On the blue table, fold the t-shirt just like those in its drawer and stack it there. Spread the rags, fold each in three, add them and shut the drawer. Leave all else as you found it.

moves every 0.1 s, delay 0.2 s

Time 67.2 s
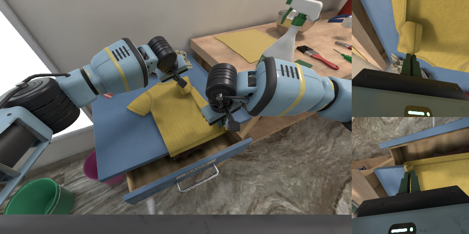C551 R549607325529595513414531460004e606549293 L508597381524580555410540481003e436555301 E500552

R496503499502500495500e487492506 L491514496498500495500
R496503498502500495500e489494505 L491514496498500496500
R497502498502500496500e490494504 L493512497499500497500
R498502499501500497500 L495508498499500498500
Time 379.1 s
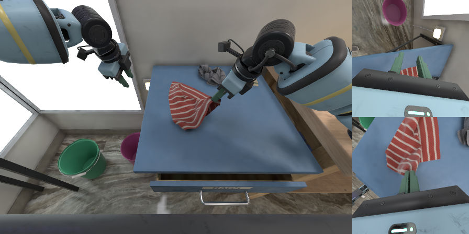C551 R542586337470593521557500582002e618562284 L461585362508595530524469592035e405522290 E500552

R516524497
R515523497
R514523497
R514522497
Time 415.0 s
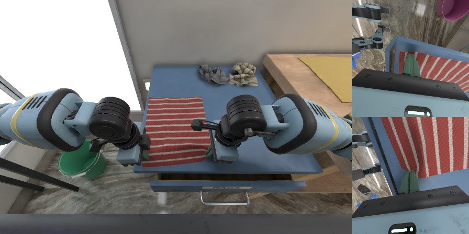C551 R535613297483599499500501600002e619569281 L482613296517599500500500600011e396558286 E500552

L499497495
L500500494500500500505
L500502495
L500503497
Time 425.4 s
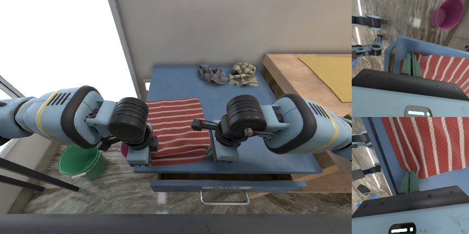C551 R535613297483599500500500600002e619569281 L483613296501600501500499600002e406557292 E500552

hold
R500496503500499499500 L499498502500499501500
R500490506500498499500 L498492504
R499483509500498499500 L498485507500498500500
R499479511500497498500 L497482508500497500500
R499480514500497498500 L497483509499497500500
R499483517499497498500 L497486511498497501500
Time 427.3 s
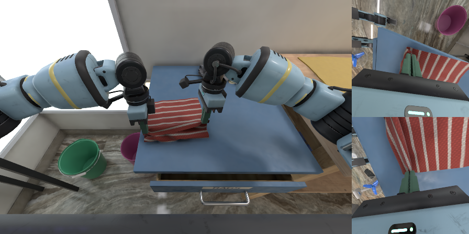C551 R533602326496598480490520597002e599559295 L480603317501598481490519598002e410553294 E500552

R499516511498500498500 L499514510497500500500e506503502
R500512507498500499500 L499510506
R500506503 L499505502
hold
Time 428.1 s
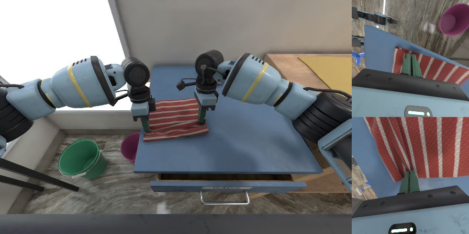C551 R532611333499597474490526596002e591561297 L480610323503597475490525596002e413556295 E500552

R500489496502500500500 L500489495501500500500
R501484493503500500500e510488500 L500485491502500501500
R501481489503500500500e513481500 L501483489503500501500
R502481486503500500500e514482499 L501484488503500500500
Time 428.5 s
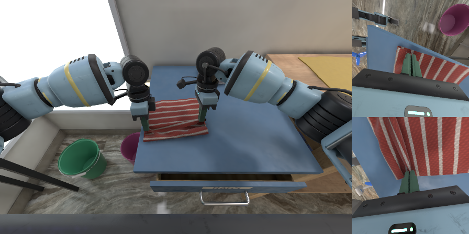C551 R532607331499597477490523597002e594559297 L480607321502597476490524597002e412554295 E500552

R502483485503500500500e513490497 L501486487503500500500
R502485483503500500500 L501489485503500501500
R502485481503500500500 L502489485503500501500
R503488479503500500500 L502491484503500500500
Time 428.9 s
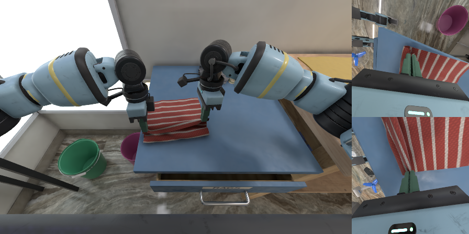C551 R533600326499598481490519598002e598554296 L480601316502598481490519598002e410552294 E500552

R503491478503500500500 L502494484503500500500
R503498476 L502499482502500501500
R503504475501500500500 L502503481501500501500
R503508477 L502505483
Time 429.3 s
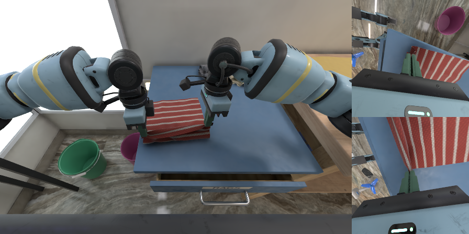C551 R534596316499599486490514599002e604553294 L481598310501599486490514598002e407550293 E500552

R502508482499500500500 L501505487
R500504495496500500500 L500502497497500499500
R499499509494500500500 L499499507494500499500
R498496520493500499500e487492508 L498497516493500499500
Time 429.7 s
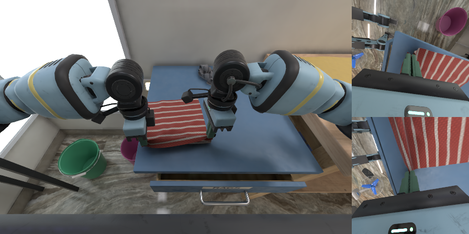C551 R535599308498599486490514598002e608555292 L482600303501599486490514598002e407551293 E500552

R497497525493500499500e485485510 L498497521493500499500e506497503
R497500525493500499500e483488509 L497500522493500500500e508497504
R498504524494500499500 L498504520494500500500
R498509522494500499500 L498509518494500499500
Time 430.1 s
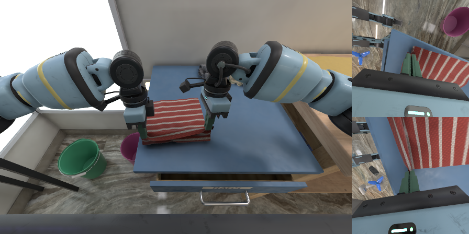C551 R534597317499597474490526596002e602551295 L481599311502597475490525596002e409551294 E500552

R498512520495500500500 L498511518494500499500
R498513518496500500500 L498512516495500500500
R499515516497500499500 L498513513497500500500
R499517514497500499500 L499515511498500500500
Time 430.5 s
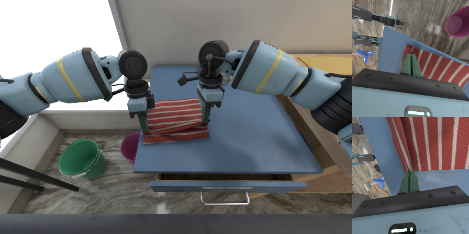C551 R533602326500594466490534594002e594552298 L480603319503594466490534593002e414554296 E500552

R499519512 L498516509498500500500
R499517509499500500500 L499514506
R499512506 L499510504
R499506503 L500505502500500500500
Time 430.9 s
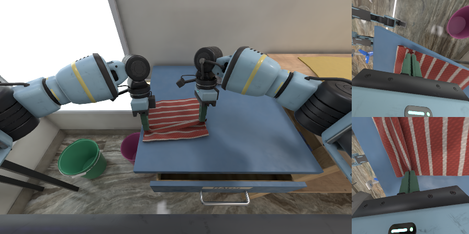C551 R532609331500593463491537592002e588556299 L480609323504593463490537592002e416557296 E500552

hold
hold
L499501500
R501500500500499500505 L499501500501500500504
R500500500504499500500 L499500500504500501500
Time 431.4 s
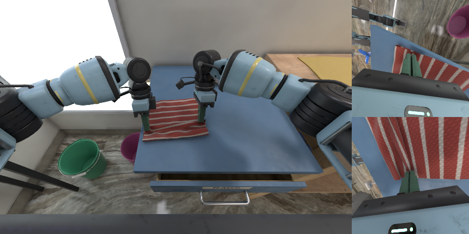C551 R532611332500593463491537592002e587556299 L480610323504593463490537592002e417557296 E500552

R499499501508500499506 L500500500508500501507
R500499502513500499500 L500499502512500501500
R500499503516499500516 L500498503515500502516e488491497
R500500506516499500500 L499499506517500502500
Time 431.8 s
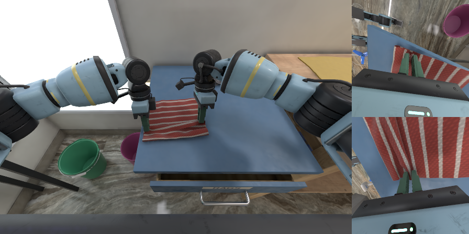C551 R532611333502596473490527596009e591555298 L480610324503596473490527596009e414556295 E500552

R499501509515500501507 L499501509516500502508
R498502511512500501500 L499502511511500501500
R499502511507500501500 L499502512507500501500
R499501512504500501500 L499501513504500500500
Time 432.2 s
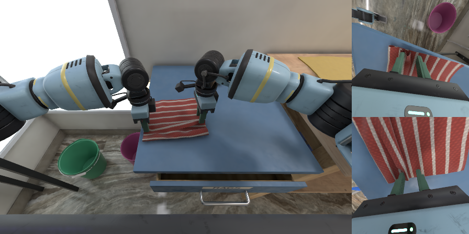C551 R532611336501600495489505599030e596554297 L479610327500600495489505599031e411554294 E500552

R499501512502500500503 L498501514502500500500
R499501513502500500500 L498501515502500500500
R499499514 L498500516502500500504
R498494516 L499494517
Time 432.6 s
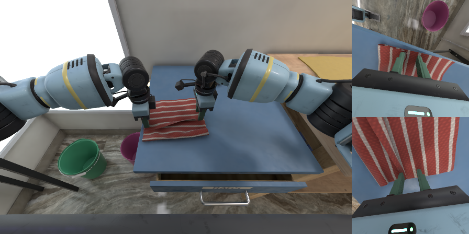C551 R531611341500600499489501599033e594554298 L478611333500600499489501599031e412553295 E500552

R498489517 L499489519
R498487519 L499488520
R498488519501500500503 L499490520
R499494519 L499494521e512492505
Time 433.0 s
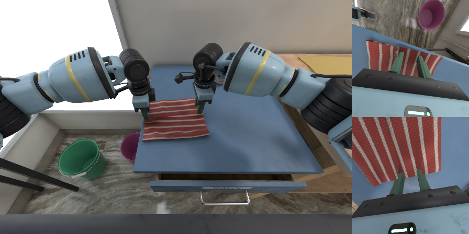C551 R531608349500600500489500599033e589552299 L478607341500600500489500599035e415552296 E500552

R499499519500500500500 L499498522
R499501520 L499501523
R498502519 L499503522501500500500
R499502515 L499503518
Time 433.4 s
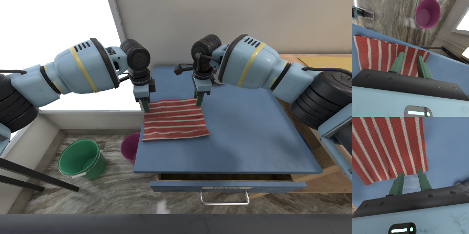C551 R530607356500600500489500599036e584551300 L477606349500600500489500599035e419550298 E500552

R499502510 L499502513
R500501506 L499501507
hold
hold
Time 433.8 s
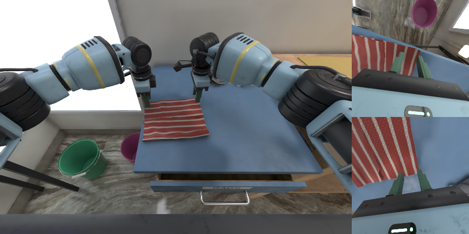C551 R530607362500600500489500599036e578550301 L477607356500600501489499599035e424550299 E500552

hold
R500504499 L501504500
R499508498 L502508499
R499510497 L502510499
R500510498 L501509500
